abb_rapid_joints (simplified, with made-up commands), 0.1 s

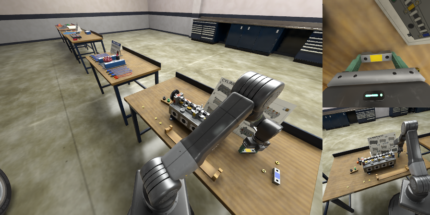R joints 63 58 70 0 52 118, 273 -557 18, 0 0 -100, -2 -100 0, 85. Torso joints 453. Base. Camera -85 -5 703, 75 -1 -66, -2 -100 0
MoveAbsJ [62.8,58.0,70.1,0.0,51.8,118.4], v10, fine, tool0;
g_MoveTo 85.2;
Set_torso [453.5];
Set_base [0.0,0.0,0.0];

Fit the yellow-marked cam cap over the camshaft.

MoveAbsJ [62.7,56.7,70.0,0.0,53.2,118.0], v60, fine, tool0;
g_MoveTo 75.5;
Set_base [-0.1,0.0,0.0];
